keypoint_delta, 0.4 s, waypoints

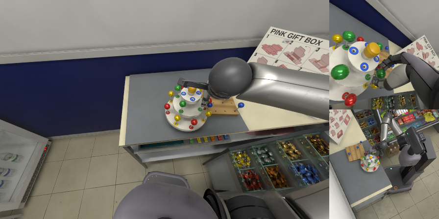R 144 325 259, -5 100 -1, 46 3 88, 32, tips 13 17 104, 20 61 105, 5 62 106, -8 34 50. Base. Head 9 56. Camera 512, 0 83 55, 100 0 0

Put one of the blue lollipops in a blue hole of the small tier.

R504477502503501493503501504t500500500i500501500m500501500r500500504 B500500500
